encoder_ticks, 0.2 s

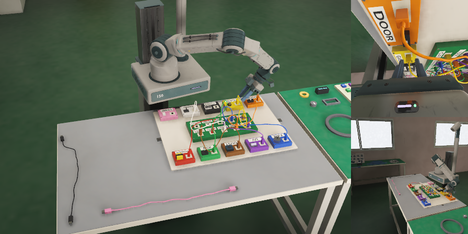R joints -35 67 47 94 134 -84 20, 261 366 72, -9 -61 -79, 99 -14 0, 29. Torso joints 590. Base. Camera 1667 -583 1241, -73 29 -62, 37 93 0
1651,2812,2581,3114,3569,1092,2278,29,590,0,0,2048

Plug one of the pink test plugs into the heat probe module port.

1667,2774,2603,3081,3586,1050,2237,29,590,0,0,2048
